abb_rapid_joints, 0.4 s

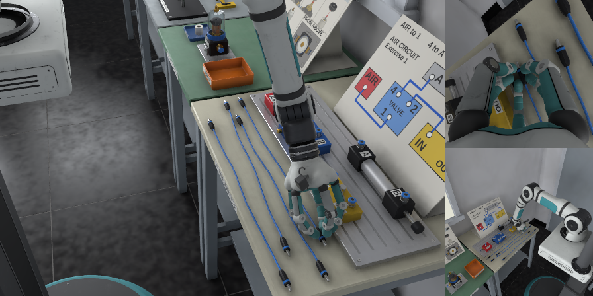R joints 6 76 86 -78 38 -30, 587 -208 22, 5 -62 -79, -7 78 -62, 23, tips 0 -20 145, 17 -6 145, 13 15 145, -12 15 145, -17 -6 144. Torso joints 875. Base. Camera 206 -770 771, 22 74 -64, 96 -29 0
MoveAbsJ [6.0,75.5,86.3,-77.6,38.4,-29.7], vmax, fine, tool0;
g_MoveTo 23.4;
Set_thumb [0.0,-19.6,144.7];
Set_index [16.9,-5.7,144.7];
Set_middle [13.2,15.3,145.4];
Set_ring [-12.5,14.6,145.3];
Set_little [-16.8,-5.8,144.1];
Set_torso [875.2];
Set_base [0.0,0.0,0.0];

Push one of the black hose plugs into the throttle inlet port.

MoveAbsJ [6.0,71.7,92.6,-89.3,36.8,-14.9], vmax, fine, tool0;
g_MoveTo 20.6;
Set_thumb [0.0,-19.7,144.7];
Set_index [16.7,-5.4,144.0];
Set_middle [10.7,14.4,144.4];
Set_ring [-9.8,14.1,144.6];
Set_little [-16.5,-5.8,144.0];
Set_base [0.0,-0.1,0.0];
